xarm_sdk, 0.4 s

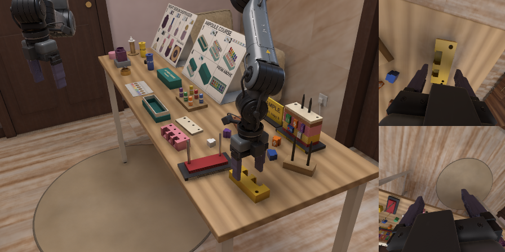R 390 42 1110, 0 0 -100, 0 -100 0, 94. L 230 624 878, 0 0 -100, 86 -51 0, 67. Base. Camera 937 906 1481, -71 -48 -51, -53 84 -5
right.set_servo_cartesian([389.8, 42.4, 1109.7, 180.0, 0.0, 0.0])
right.set_gripper_position(850)
left.set_servo_cartesian([230.4, 624.0, 877.9, -180.0, 0.1, 59.4])
left.set_gripper_position(606)
base.move(0.0, 0.0, 0.0)

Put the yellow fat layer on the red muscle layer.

right.set_servo_cartesian([389.6, 42.3, 1109.6, 180.0, 0.0, 0.0])
left.set_servo_cartesian([230.8, 626.3, 875.6, -180.0, 0.1, 60.4])
base.move(0.2, -0.1, 0.0)
